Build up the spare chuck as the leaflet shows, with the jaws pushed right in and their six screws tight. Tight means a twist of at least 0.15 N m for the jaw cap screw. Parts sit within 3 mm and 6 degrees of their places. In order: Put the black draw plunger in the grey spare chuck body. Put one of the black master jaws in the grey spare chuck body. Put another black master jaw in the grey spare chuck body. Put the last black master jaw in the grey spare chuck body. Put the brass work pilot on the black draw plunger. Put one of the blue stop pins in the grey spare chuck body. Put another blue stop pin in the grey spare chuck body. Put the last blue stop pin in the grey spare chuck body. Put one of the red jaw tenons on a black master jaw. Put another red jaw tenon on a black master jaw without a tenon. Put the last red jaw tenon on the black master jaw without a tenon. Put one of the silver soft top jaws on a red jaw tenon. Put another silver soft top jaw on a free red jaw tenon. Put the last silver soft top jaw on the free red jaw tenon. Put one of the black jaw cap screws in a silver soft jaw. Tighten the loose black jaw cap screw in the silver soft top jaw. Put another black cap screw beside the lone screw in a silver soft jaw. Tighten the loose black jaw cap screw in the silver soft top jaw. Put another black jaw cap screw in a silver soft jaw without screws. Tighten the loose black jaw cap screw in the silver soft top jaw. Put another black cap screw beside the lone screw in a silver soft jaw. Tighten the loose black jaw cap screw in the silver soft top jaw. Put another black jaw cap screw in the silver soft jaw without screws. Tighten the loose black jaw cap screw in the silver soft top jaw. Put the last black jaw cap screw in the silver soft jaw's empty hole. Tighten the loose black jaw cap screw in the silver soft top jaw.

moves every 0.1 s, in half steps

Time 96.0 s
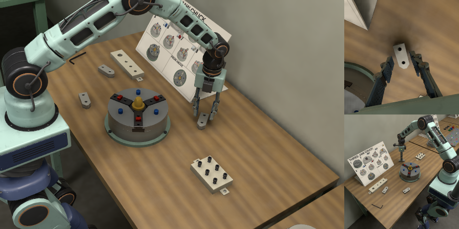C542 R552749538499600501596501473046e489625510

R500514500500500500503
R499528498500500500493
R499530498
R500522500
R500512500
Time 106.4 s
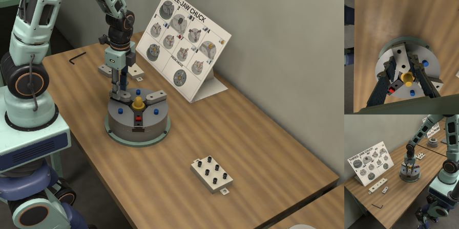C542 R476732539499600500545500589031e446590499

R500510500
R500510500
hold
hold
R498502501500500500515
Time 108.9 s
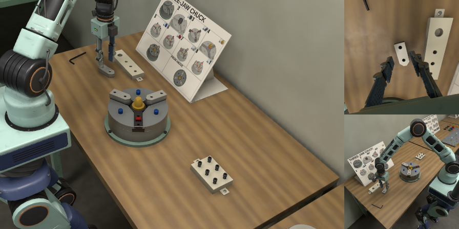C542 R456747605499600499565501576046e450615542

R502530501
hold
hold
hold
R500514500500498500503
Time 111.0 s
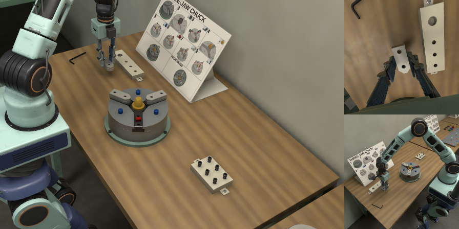C542 R458742603500600501586500551031e448614541

R519402455500592500500
R524412439498598501500
R531428427499600502500
R535444417499600502500
R536462415498600501500
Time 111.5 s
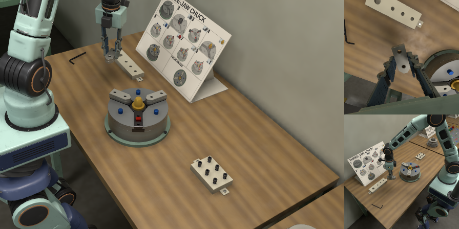C542 R465722584499600501593501462031e439597523

R538472413498602501500
R537480411498602501500
R537486411498600501500
R539492408498602501500
R537496409498600501500
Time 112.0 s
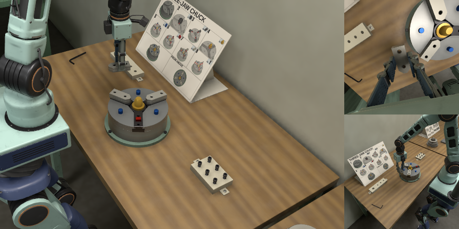C542 R475718560500600501523501403031e434590510

R539498408498600501500
R539500408498602501500
R538500406498602501500
R539500404498600499500
R540502399498600499500
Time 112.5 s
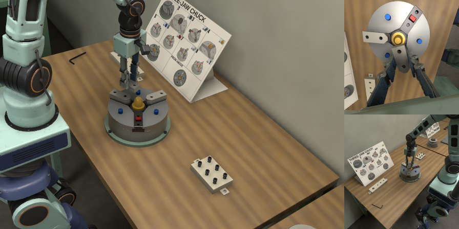C542 R485718535500600500434500425031e433587500

R542506397498600501500
R541522401498594501500
R534540416498582499500e525510524
R522548446498560499500e529514537
R509544474498538499500
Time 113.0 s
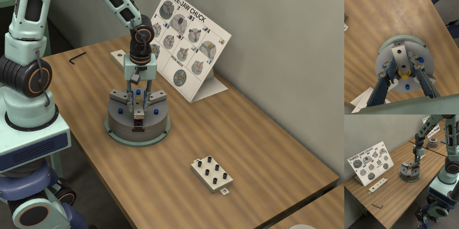C542 R493727514499600500401499490031e438589502

R504528491498518499500
hold
R500500500
R500498500502500499500
hold
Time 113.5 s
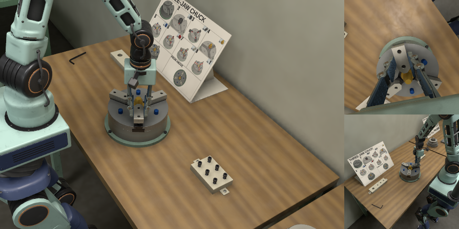C542 R494729513500600500400500495031e440590505

hold
R500500500
R500504500
R500508500500502500500
R500510500
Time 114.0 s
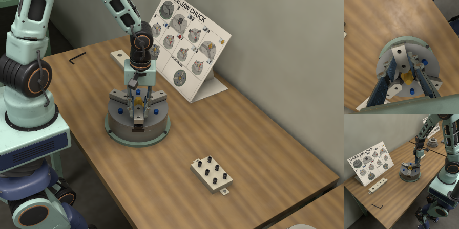C542 R494730513500600500400500495031e441590505

R500510500
R500510500
R498508501
R500510500
R500510500
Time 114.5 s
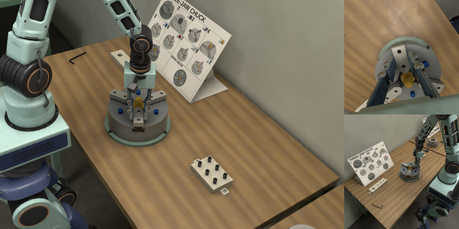C542 R494733513500600500400500495031e443591507

hold
hold
hold
hold
R500502500501500502515
R500500500501500502507
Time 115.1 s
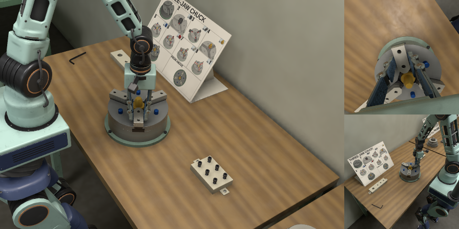C542 R494734513499600500400499495037e444592507

R500500500
hold
R502488499500498500500
R503468497500494500500
R523458485499476498500
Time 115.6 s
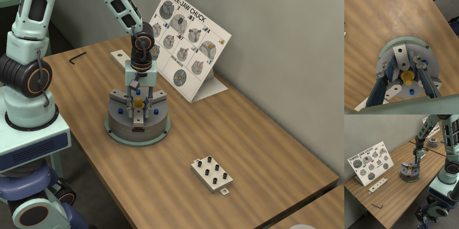C542 R494729513499600500400499491039e442591505

R555462466500450500500
R582476450500428500488
R590488443500414500500
R588494442500408500500
R586498445500406500500
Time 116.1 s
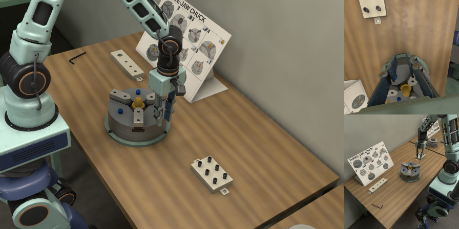C542 R516724499499600500432500426027e452593500

R586502445499404498500
R585508447499404498500
R583518448499406498500
R582532446499404498500
R574548452501410498500
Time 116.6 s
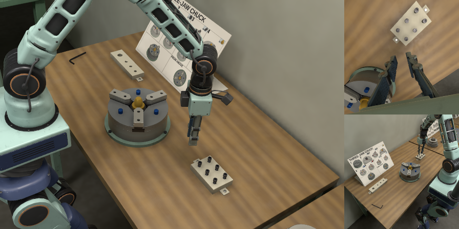C542 R539729484499600500515501401027e471601492

R556566463501420498500
R535570478499436498500
R516560491499458498500
R504536501499478496500
R500516500
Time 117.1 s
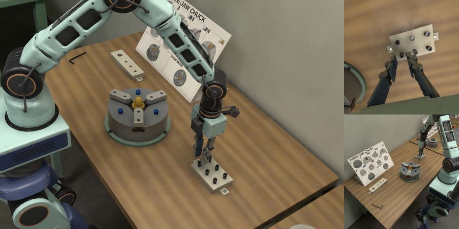C542 R545744480500600500555501416027e483612486

hold
hold
hold
R501510502500500500503
R501520502500500500493
R500522500
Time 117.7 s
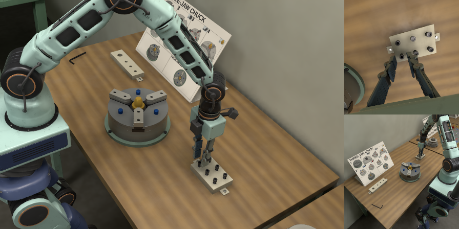C542 R545746480500600500555500416029e485613486

R500516500
hold
hold
R500500500500500500480
hold
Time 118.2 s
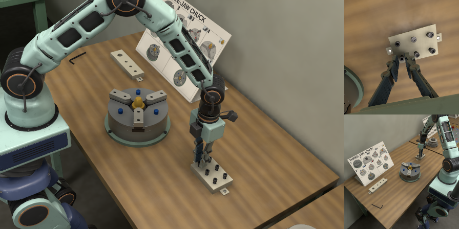C542 R545748480500600500555500416014e485614486

hold
hold
hold
hold
R500476500
R498448501500494500500
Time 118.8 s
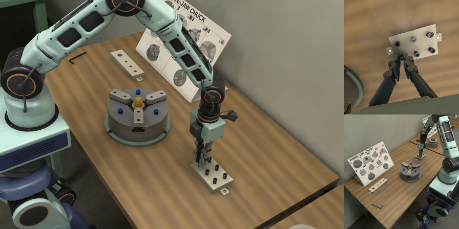C542 R545747480500600500555500416010e485613486

R495422505500462500500
R490412515501428502500
R479416529501410502500
R470428540501404502500
R464444550501400502500
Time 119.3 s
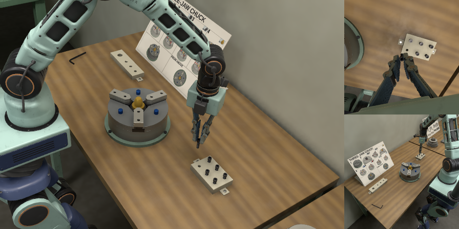C542 R541725486500600501594500465010e472601482

R460456557501398502500
R457472560500402500500
R455480562500402500500
R455486562501400502500
R457492560501402502500
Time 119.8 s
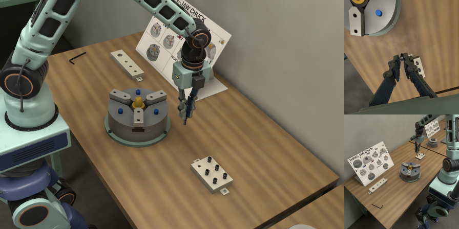C542 R530717502499600500583500556010e462595482

R455496562501400502500
R455498562500402500500
R455500562502402499500
R452502565502400501500
R452502567501402502500
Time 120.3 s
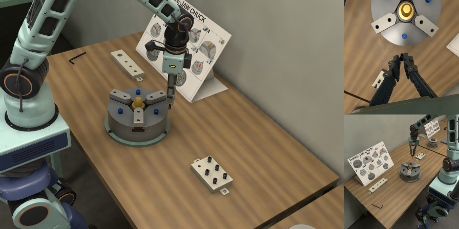C542 R517717519499600500505500600010e458593483

R451504570500400500500
R449506570500404500500
R452508565502416501500e519510495
R461514555502434501500e534518482
R476518534502456501500e538520481
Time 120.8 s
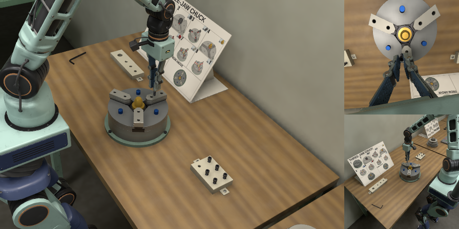C542 R505719536499600499430500572010e462595483

R486514518501478502500e526514489
R496506507500494500500e511506495
hold
hold
hold
R500502500
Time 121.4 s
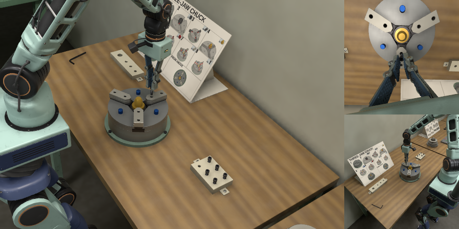C542 R503721539499600499423500564010e465597481

R501506498e510506493
R501510498e516510489
R500512500e514510492
R500510500e512508492
R500510500e512508492
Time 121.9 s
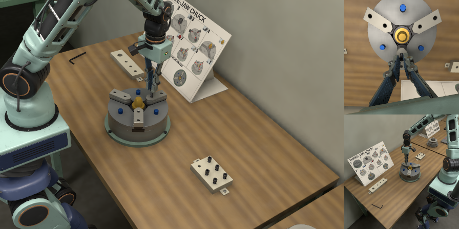C542 R503723539499600499423500564010e468599479

R500510500e514510492
R500510500e514510492
R500510500e514510492
R500510500e512510492
R500510500e512510492
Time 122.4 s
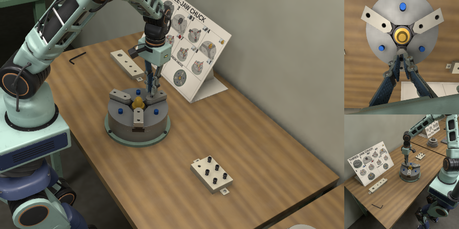C542 R503726539499600499423500564010e472602477

R500510500e512510492
R500510500e511508495
R500510500e506504500
R500510500
R500508500
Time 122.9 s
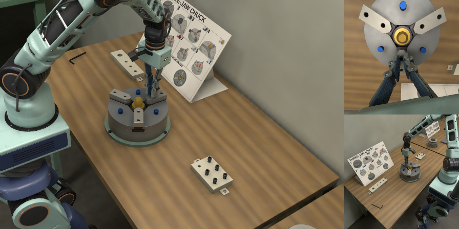C542 R503729539499600499423499564010e475604477

R500506500
hold
hold
R500502500500532500500
R498500501500568500500
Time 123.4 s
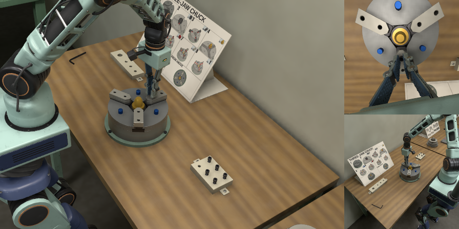C542 R503729539499600500435500576010e474603478

R498500501500594500500
R498500501500610500500
R498500501500618500500
R498500501500618500500
R500500500498618501500
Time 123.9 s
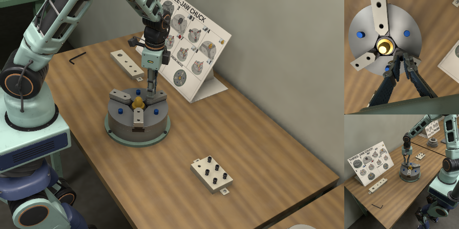C542 R503729539499600501533500594010e467599486

R500500500498618501500
R500500500500618500500
R500500500500620500500
R500500500498618501500
R500500500498618501500
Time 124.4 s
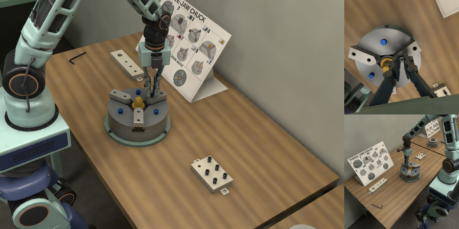C542 R503729539499600500599501512010e462596494

R500500500500618500500
R500500500500618500500
R500500500500618500500
R500500500500620500500
R499500498500620500500
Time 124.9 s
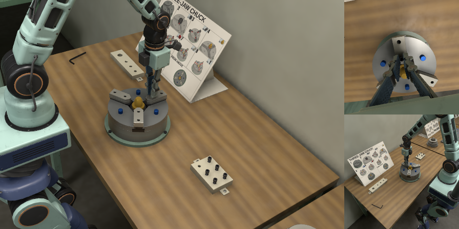C542 R504729539500600500554500416010e457595501

R499500498500618500500
R499500498500616500500
R499500498500618500500
R499500498500618500500
R499500498500620500500
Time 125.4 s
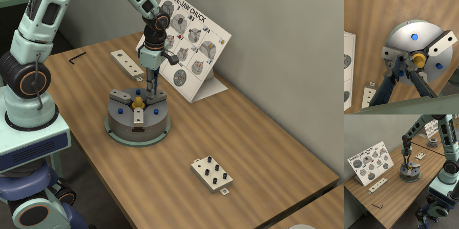C542 R504729539500600500449500414010e453595507

R499500498500618500500
R499500498500618500500
R499500498500618500500
R500500500500620500500e488502518
R500500500499618498500
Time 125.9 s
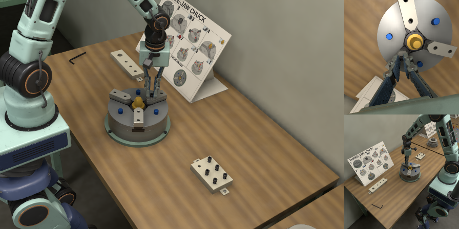C542 R503729538499600500400499508010e449596513

R500500500499618498500
R498500501500618500500
R500500500500612500500
R500500500500590500500
R500500500500558500514e484508525
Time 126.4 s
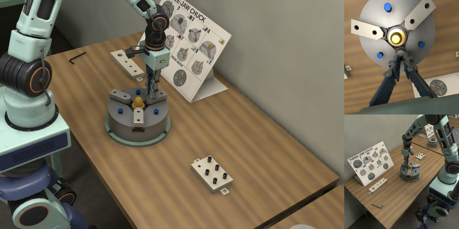C542 R503729538499600500449499586010e445597519

R500500500500530500509
hold
hold
R500500500498494501500
R500500500498466501500
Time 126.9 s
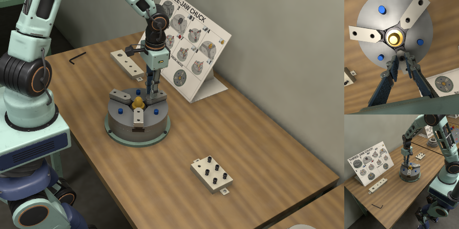C542 R503729538499600499453500588020e444598521

R500500500500434500500
R500500500502408499500
R500500500500388500500
R500500500500382500500
R500500500500382500500
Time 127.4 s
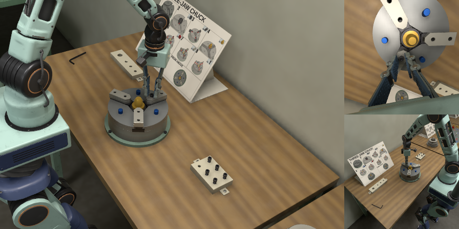C542 R503729539500600499401500513020e447596516

R500500500500382500500
R502500499500380500500
R502500499500380500500
R500500500500382500500
R501500502500382500500
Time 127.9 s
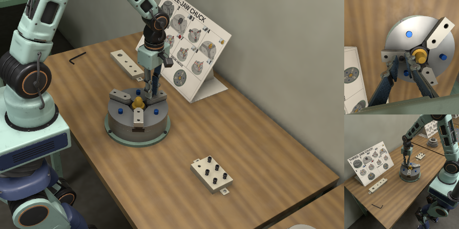C542 R503729539501600500445500416020e451595509

R501500502501382502500
R500500500501382502500
R500500500500382500500
R500500500500382500500
R500500500500382500500
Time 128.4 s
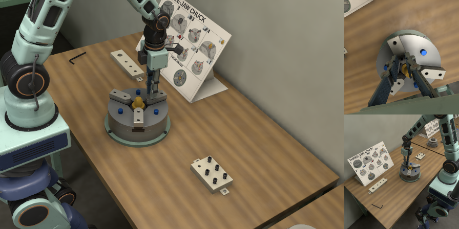C542 R504729539500600500551500414020e455595503

R500500500500380500500
R498500501500380500500
R498500501500382500500
R500500500500382500500
R500500500500380500500
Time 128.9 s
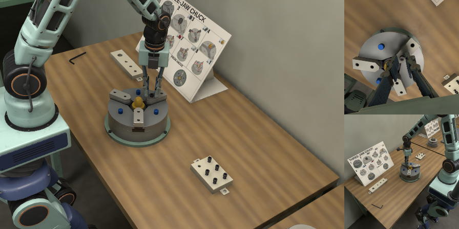C542 R503729539499600501600501508020e459596497

R500500500500382500500
R500500500500380500500
R500500500500382500500e525508470
R500500500500382500500
R500500500500382500500
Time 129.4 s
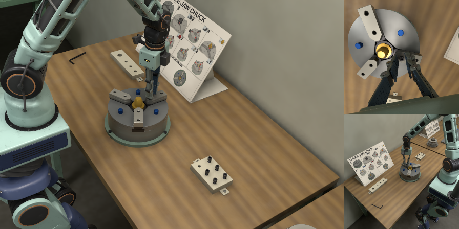C542 R503729539499600500536501593020e465597490

R500500500500380500500
R499500498500384500500
R499502498500412500500
R500502500500442500480
R500500500500470500500
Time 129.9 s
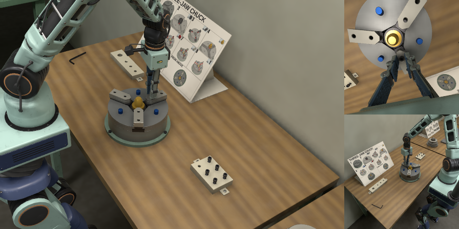C542 R503729539499600499458500591016e470600483

hold
hold
hold
hold
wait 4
R499500498500532500500
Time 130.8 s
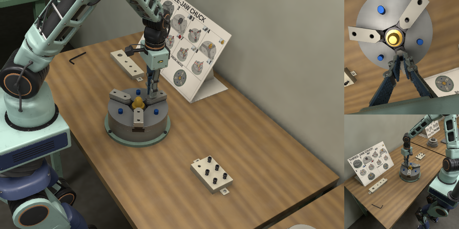C542 R503729539499600499456500590010e470600483

R499500498500568500500
R499500498500596500500
R500500500500612500500
R500500500500616500500
R500500500500618500500
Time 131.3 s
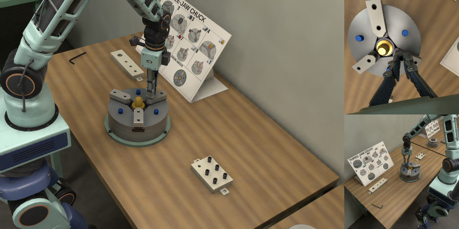C542 R503729539499600500541500591010e465598489

R500500500500620500500
R500500500500620500500
R500500500500620500500
R499500498500620500500
R499500498500620500500
